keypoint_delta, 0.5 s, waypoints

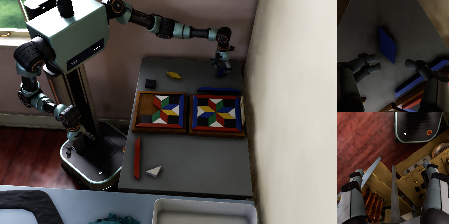R -450 1412 1006, 0 100 0, 64 0 77, 126, tips 0 -75 146, 12 74 147, -12 74 147. L 292 1357 1495, 4 100 -5, 58 -7 -82, 47, tips 0 33 132, 12 -31 130, -12 -31 130. Base. Camera 1402, -1 75 66, 100 1 0

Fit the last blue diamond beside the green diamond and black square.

L515503513512504532464495492t500500498i500498500m500499500 B500500500
